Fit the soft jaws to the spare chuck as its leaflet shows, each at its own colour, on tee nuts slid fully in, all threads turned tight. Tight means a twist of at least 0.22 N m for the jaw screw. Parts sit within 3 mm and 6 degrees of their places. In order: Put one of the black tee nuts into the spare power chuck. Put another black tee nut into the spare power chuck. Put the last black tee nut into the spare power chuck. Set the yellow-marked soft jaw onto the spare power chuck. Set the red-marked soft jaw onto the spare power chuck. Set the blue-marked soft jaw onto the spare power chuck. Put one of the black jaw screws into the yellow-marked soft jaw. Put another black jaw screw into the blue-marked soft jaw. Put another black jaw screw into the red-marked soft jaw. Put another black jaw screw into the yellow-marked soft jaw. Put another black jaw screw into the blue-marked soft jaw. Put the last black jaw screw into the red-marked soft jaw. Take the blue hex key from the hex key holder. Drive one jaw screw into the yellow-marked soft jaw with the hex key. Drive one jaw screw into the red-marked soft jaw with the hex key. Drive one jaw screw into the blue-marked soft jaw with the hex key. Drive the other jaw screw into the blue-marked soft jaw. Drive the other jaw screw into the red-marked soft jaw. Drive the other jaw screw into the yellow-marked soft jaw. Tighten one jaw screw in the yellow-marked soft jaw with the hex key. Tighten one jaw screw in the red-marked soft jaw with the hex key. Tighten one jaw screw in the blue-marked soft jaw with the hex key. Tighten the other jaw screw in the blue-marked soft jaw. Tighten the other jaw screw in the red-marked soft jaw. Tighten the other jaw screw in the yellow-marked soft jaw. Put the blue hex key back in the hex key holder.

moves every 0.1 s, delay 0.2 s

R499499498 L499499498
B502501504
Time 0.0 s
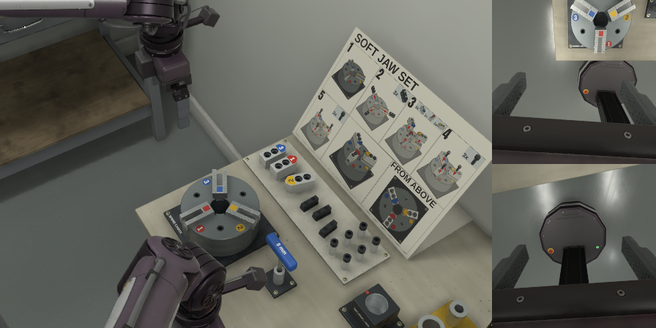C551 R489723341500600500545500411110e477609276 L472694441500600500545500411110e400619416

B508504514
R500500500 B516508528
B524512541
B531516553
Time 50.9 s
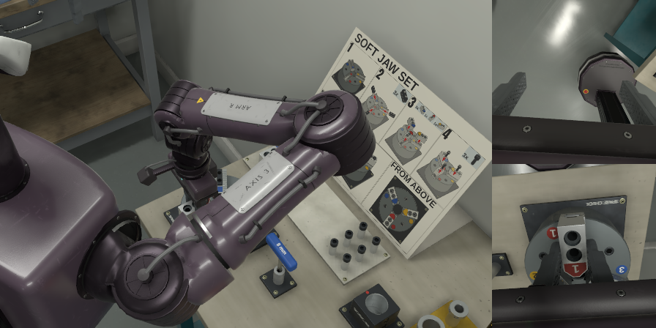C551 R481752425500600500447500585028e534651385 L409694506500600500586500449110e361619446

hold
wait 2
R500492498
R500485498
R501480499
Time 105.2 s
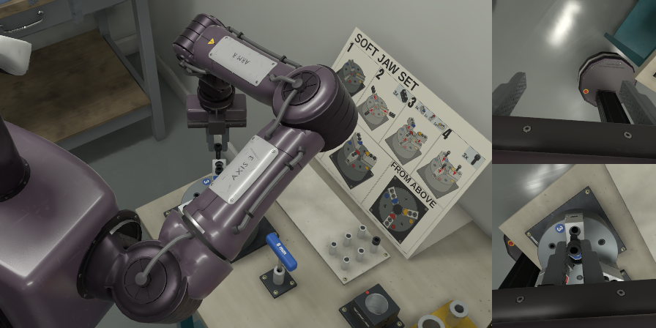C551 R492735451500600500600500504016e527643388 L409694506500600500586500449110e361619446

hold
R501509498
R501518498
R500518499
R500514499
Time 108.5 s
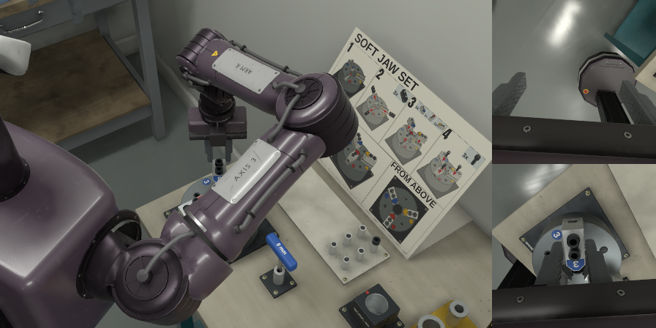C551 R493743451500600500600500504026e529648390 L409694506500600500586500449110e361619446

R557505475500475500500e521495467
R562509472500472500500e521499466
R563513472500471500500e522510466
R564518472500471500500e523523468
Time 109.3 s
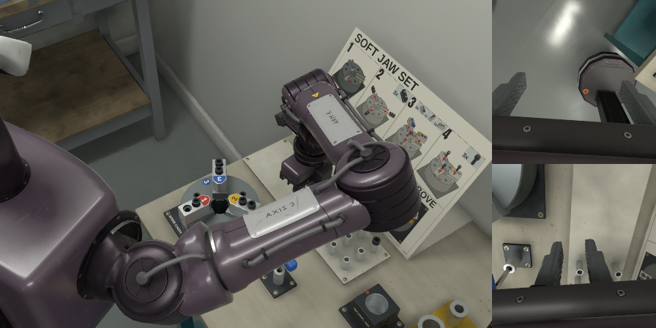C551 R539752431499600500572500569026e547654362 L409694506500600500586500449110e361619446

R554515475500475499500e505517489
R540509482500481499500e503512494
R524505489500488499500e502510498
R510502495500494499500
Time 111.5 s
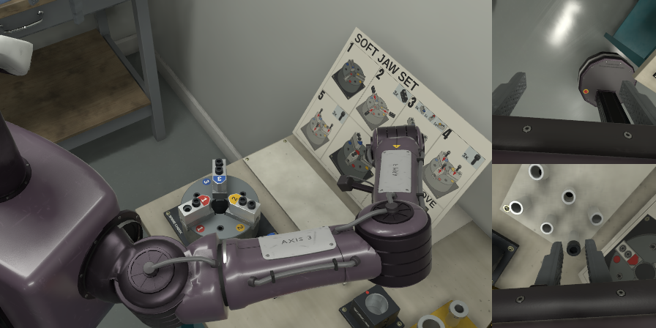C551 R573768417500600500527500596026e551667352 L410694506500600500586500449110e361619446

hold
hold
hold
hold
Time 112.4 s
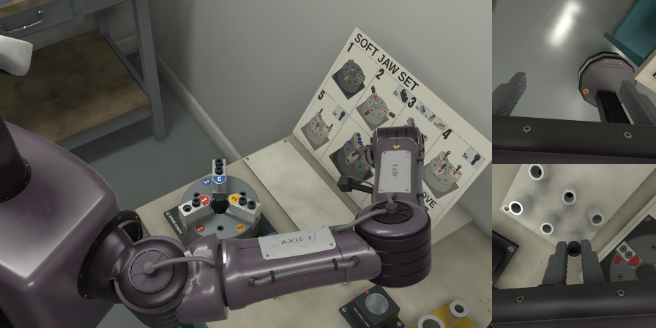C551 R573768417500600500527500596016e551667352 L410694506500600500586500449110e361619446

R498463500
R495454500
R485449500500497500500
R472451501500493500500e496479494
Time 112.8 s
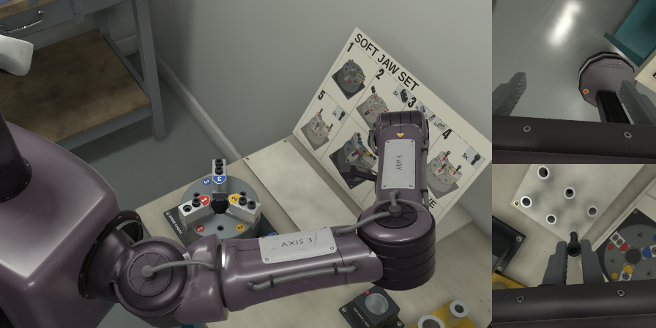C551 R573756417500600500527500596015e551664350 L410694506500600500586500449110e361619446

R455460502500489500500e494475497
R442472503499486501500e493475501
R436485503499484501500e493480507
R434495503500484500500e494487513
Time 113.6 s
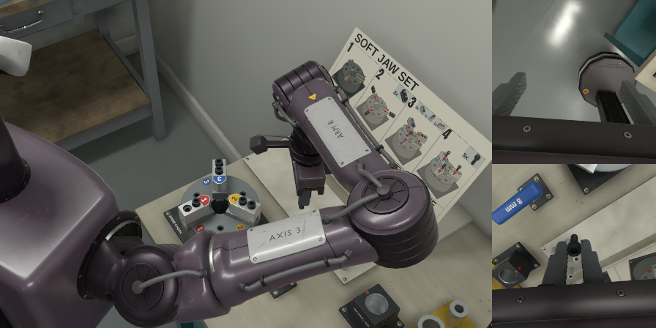C551 R529734420501600500490500599015e547648349 L409694506500600500586500449110e361619446

R433501504500484501500e486491538
R434501504500484501500e482492541
R437501503500484501500e479493542
R443500502500485501500e477494539
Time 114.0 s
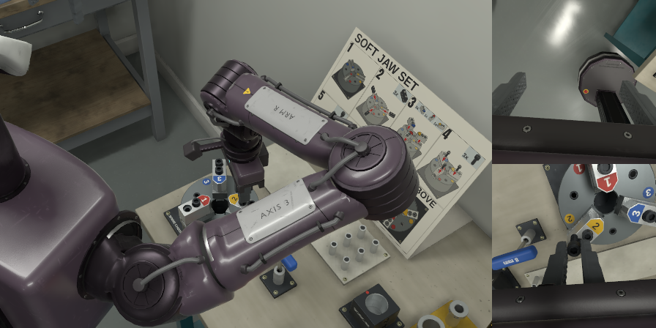C551 R500735422501600500465500594015e543643362 L409694506500600500586500449110e361619446

R458500501500490501500
R474500500500494501500
R488500500
hold
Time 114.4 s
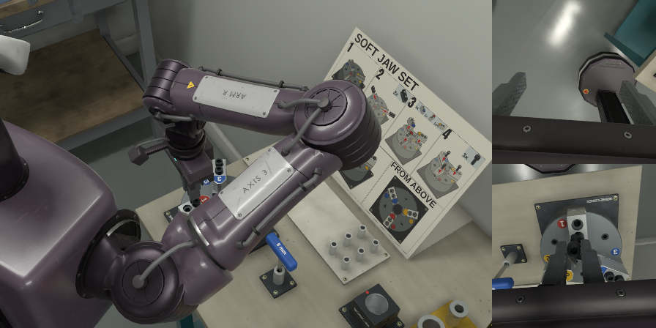C551 R479735423501600500448500586015e534640378 L409694506500600500586500449110e361619446

hold
hold
hold
hold
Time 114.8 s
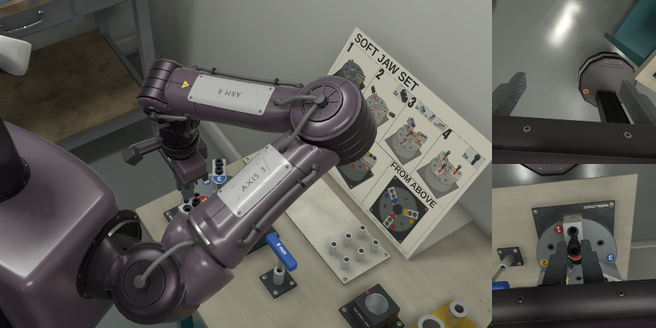C551 R477735423500600500447500585015e532640380 L409694506500600500586500448110e361619446

hold
R501499498
hold
hold
hold
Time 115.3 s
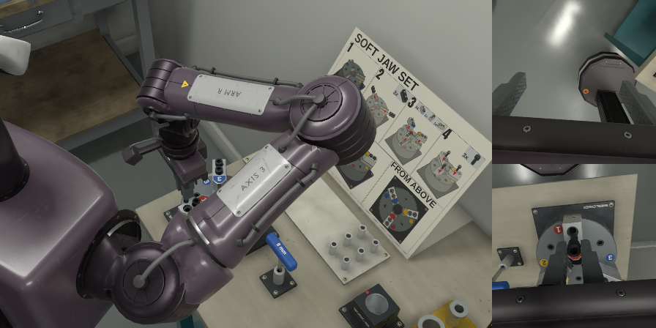C551 R477735423500600500447500585015e532640380 L409694506500600500586500449110e361619446

R500509498
R501518498500499500500
R501518499
R500514499501500500500
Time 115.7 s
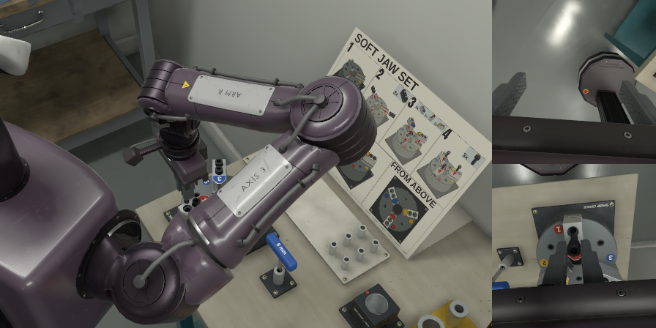C551 R477737423500600500447500585015e532641381 L409694506500600500586500449110e361619446

R500512498
R500512497
R500509498
R500507499
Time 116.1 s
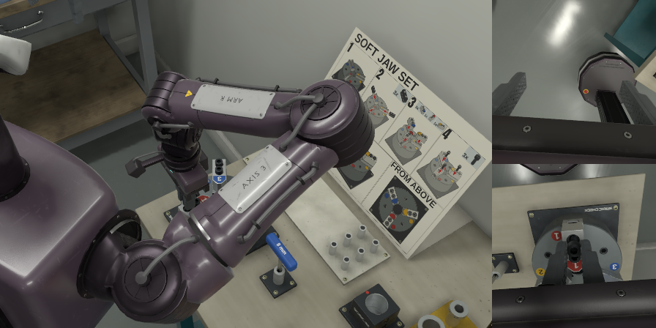C551 R477744423500600500447500585015e533645383 L409694506500600500586500449110e361619446

R500504499
R500502499
hold
hold
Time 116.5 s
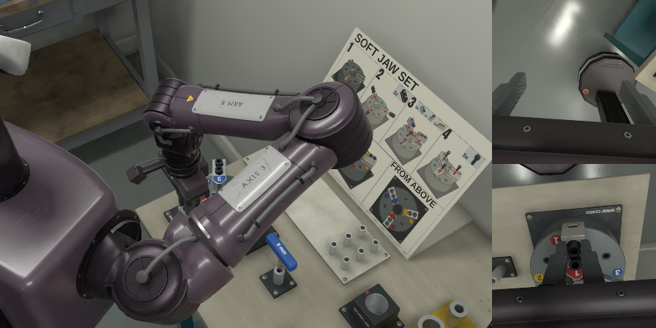C551 R477747423500600500447500585016e533647385 L409694506500600500586500449110e361619446

R500499499
hold
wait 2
R500500499500500500511
hold
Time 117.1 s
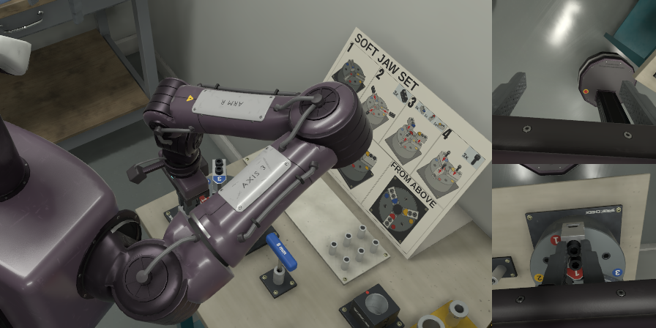C551 R477747423500600500447500585015e533647385 L409694506500600500586500449110e361619447

hold
hold
hold
hold
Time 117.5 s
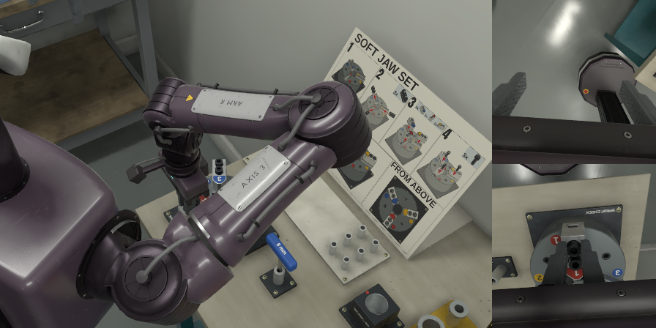C551 R477747423500600500447500585018e532647385 L409694506500600500586500449110e361619446

hold
hold
R500499498
hold
R501499498
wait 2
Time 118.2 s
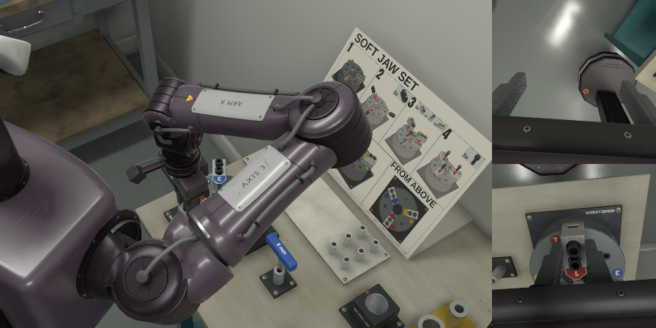C551 R477747423500600500447500585026e532647385 L409694506500600500586500449110e361619446

R500492498500500500510
R500485498
R501487498501499500500
R504493496500496500500
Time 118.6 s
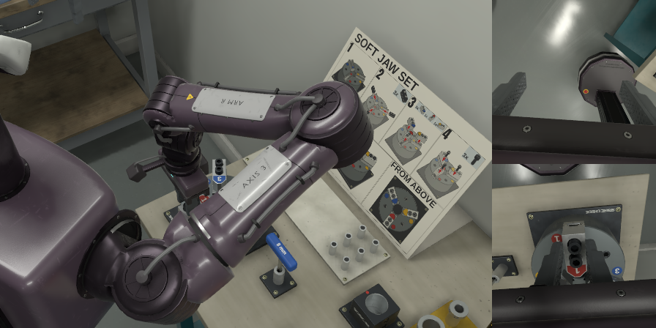C551 R477745423500600500447500585026e533646384 L409694506500600500586500449110e361619446

R516497491500485500500
R530500484500471500500
R541500477500461500500e521497460
R546500474500455500500e520497453
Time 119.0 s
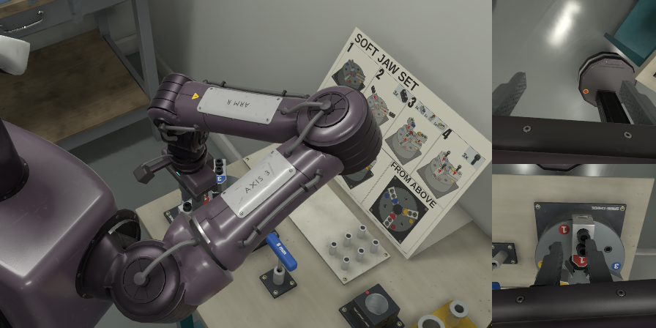C551 R482743420500600500433500574026e535644380 L409694506500600500586500449110e361619446

R547500474500453500500e518501450
R546500474500454500500e515506450
R544500475500455499500e512509452
R543500476500456499500e508511455
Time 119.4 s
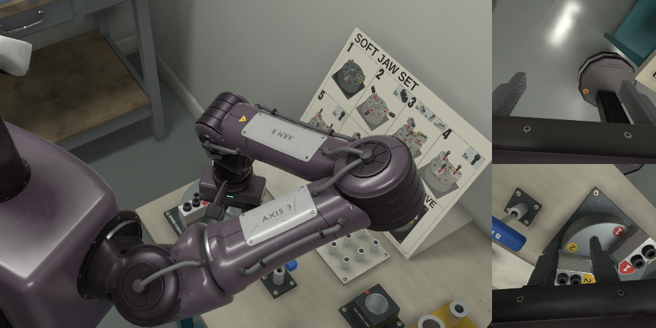C551 R502743410500600500401500516036e544644359 L409694506500600500586500449110e361619446

R537500480499462500500
R528500484500470500500
R517500490500482499500
R506499496
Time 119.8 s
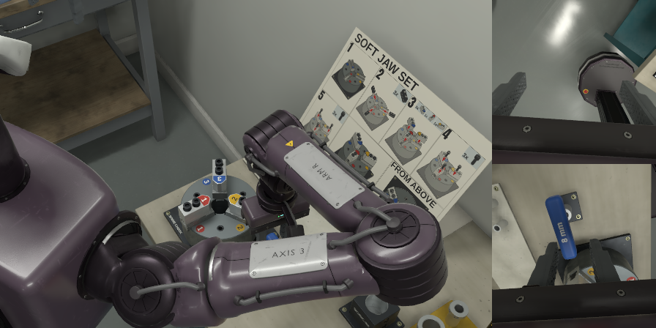C551 R520743400499600500410499456036e548649338 L410694506500600500586500449110e361619447

hold
hold
R499499499500499500500
hold
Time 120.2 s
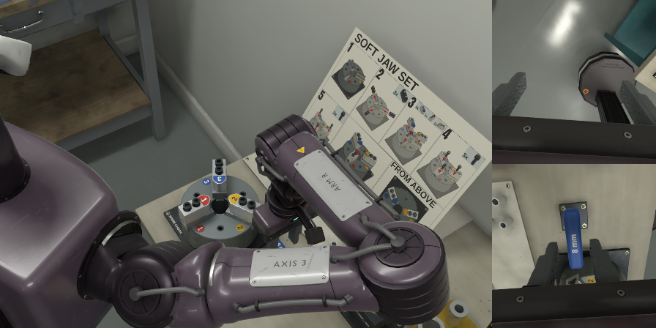C551 R523743399500600500415500447036e548651333 L410694506500600500586500449110e361619447

R500502499
R499510499
R499519500e503509509
R500528500e506518510
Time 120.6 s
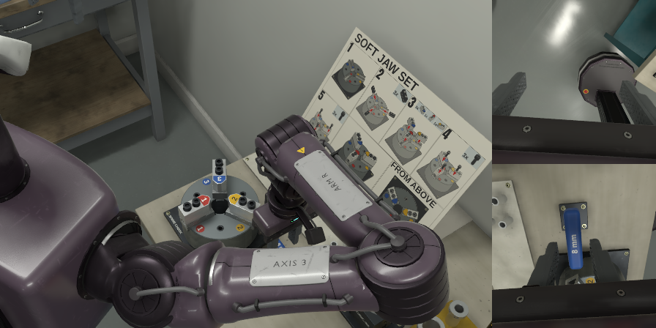C551 R523744399500600500416500446036e548651333 L409694506500600500586500449110e361619447

R500532499e506521510
R500532498e505519508
R500528499e504519508
R499520499e503515505
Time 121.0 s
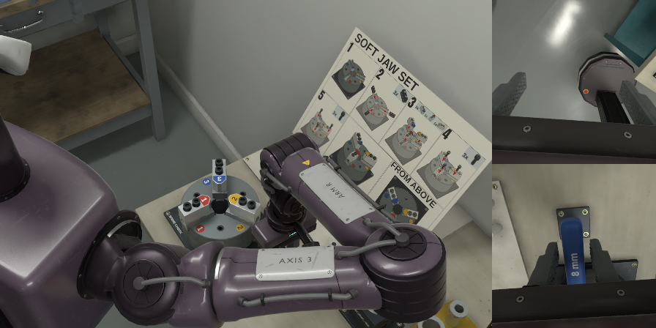C551 R523757399500600500416500446036e551658336 L410694506500600500586500449110e361619447

R499513499e502510503
R499506499e501508502
R499502499e500505503
Re500502502
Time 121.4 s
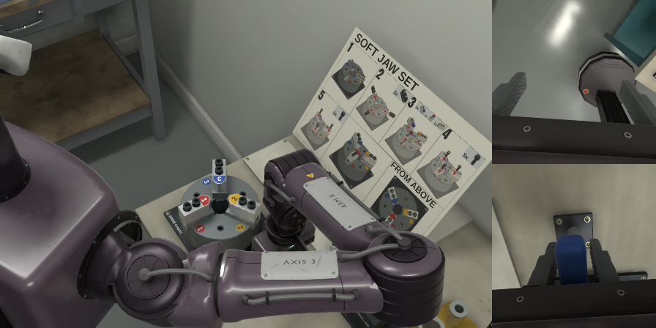C551 R523765399500600500416500446036e552664338 L410694506500600500586500449110e361619447

hold
R499500499500500500464
R499500499
hold
hold
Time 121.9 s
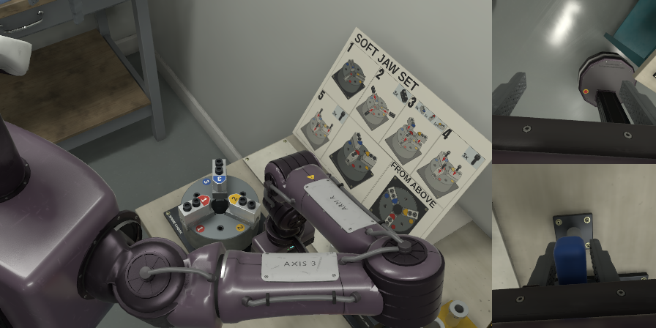C551 R523766399500600500416500446036e552666338 L410694506500600500586500449110e361619447

hold
hold
hold
hold
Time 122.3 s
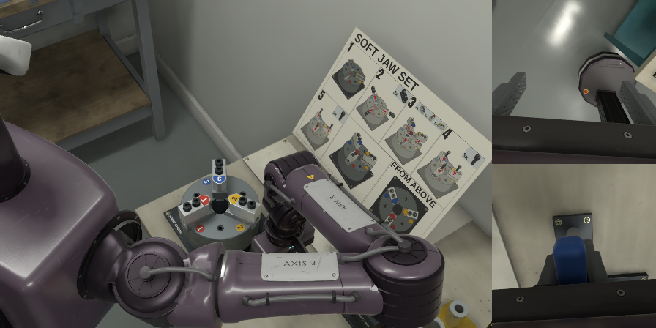C551 R523766399500600500416500446020e552666338 L409694506500600500586500449110e361619447

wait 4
R499499500
hold
hold
R499489500
R499476500
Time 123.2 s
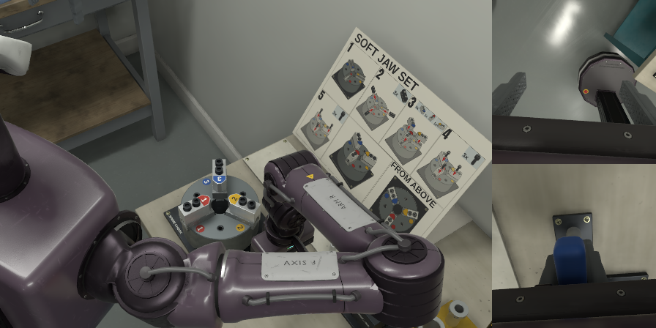C551 R523766399500600500416500446020e552666339 L410694506500600500586500449110e361619447

R499463500
R499454501500499500500
R494450507500490500500e495476504
R489451515500478500500e492465517
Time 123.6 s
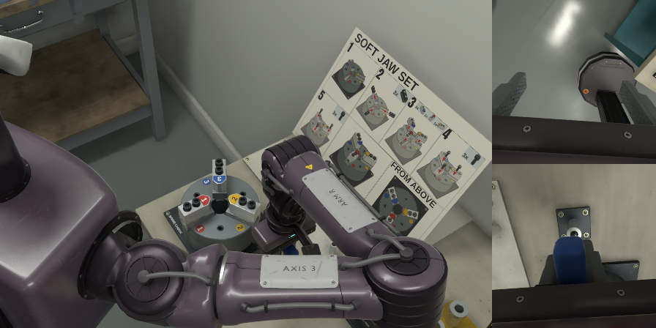C551 R523754399500600500416500446020e552663336 L410694506500600500586500449110e361619447

R483458524499465499500e489458529
R478468531499455500500e487462538
R476482534500451500500e486473542
R476494535500451500500e487482542
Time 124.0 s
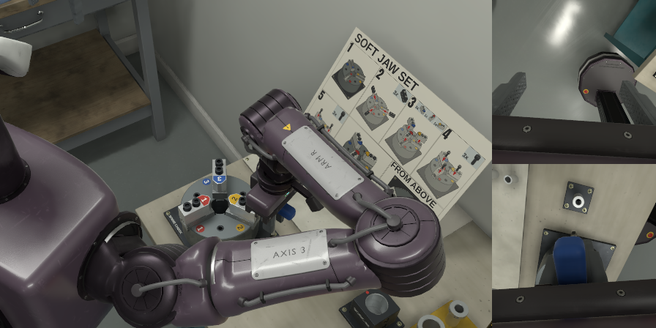C551 R517734408501600500445500417020e548650341 L410694506500600500586500449110e362619447

R477499534500450500500e485487542
R478499533501452501500e482488539
R482499526501461501500
R487499518501472500500
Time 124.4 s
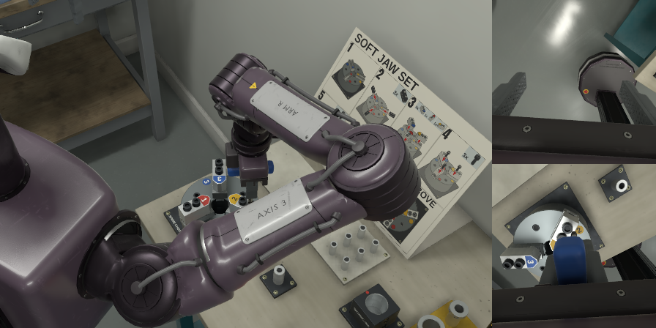C551 R507732424500600500518499402020e542640359 L409694506500600500586500449110e361619447

R493499508500486500500
R498499501500496500500
hold
R501499498
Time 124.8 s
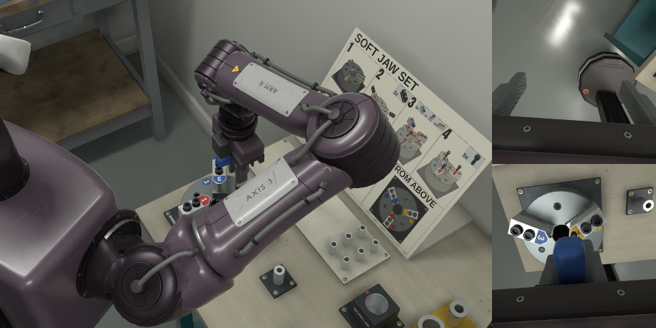C551 R502731431500600500550500414020e537637369 L409694506500600500586500449110e361619446

hold
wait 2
R501499498
hold
hold
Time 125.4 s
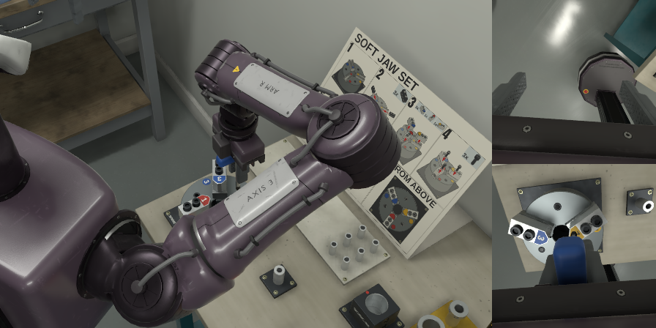C551 R502731431500600500551500414020e537637369 L409694506500600500586500449110e361619446

hold
R500500499
R500501498
R502502495
R503502491500499500500
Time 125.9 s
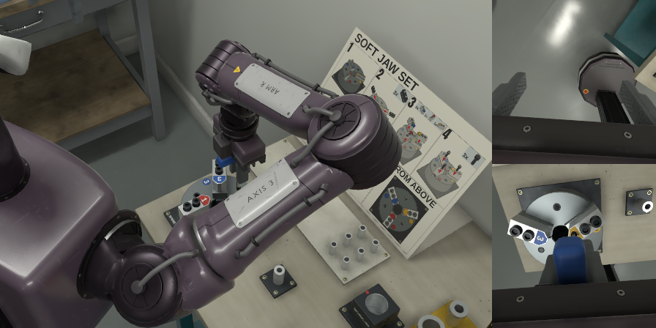C551 R503731431500600500551500414020e537637369 L409694506500600500586500449110e361619446

R504502489
R504502490
R503502494
R501503497
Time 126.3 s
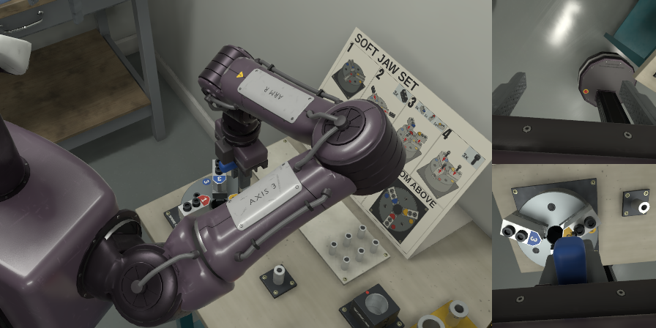C551 R504733428500600500551500414020e538638366 L409694506500600500586500449110e361619446

R500505499
R500505499
R500503499
hold
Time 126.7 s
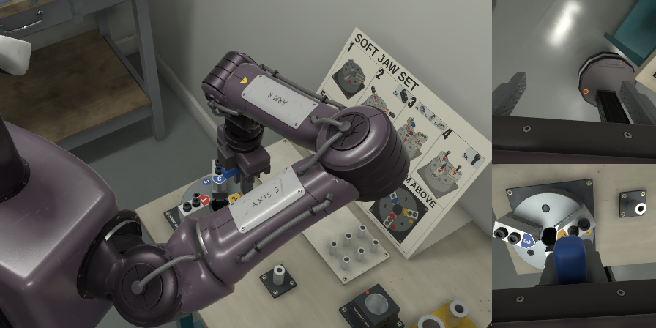C551 R505735427500600500551500414020e539639366 L409694506500600500586500449110e361619447

hold
hold
R500499498500524500500
R500499498500549500500
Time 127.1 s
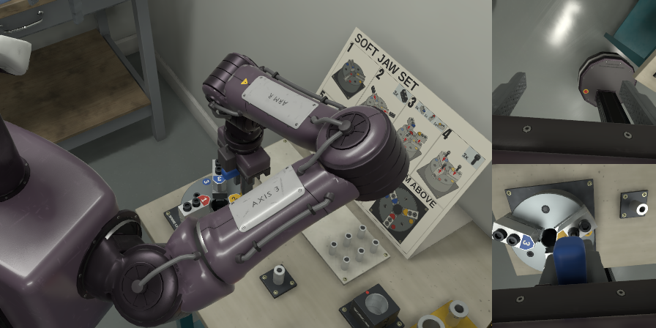C551 R505736427500600500551500414020e539639366 L409694506500600500586500449110e361619446

R500499499501557500500e503508502
R499499499501557500500
R499499498500557500500
R500499499500557500500e500502502
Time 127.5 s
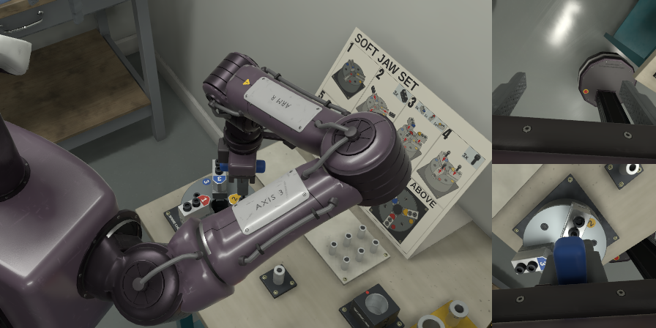C551 R505735427500600500484500401020e541642366 L409694506500600500586500449110e361619446

R500499499501557500500e498496500
R499499499501558500500
R499499498500558500500e501504502
R500500499500557500500e498497502
